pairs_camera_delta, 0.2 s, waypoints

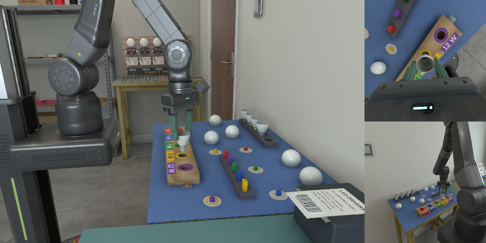R -1 35 770, 3 96 28, -69 22 -69, 46. Base. Camera 1148, -2 -96 -29

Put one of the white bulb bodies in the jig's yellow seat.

position x=+1 y=+23 z=+7 rotation rx=+0.1 ry=-0.1 rz=+0.3 grip=-3 | base forward=+0 left=+0 turn_left=+0.0
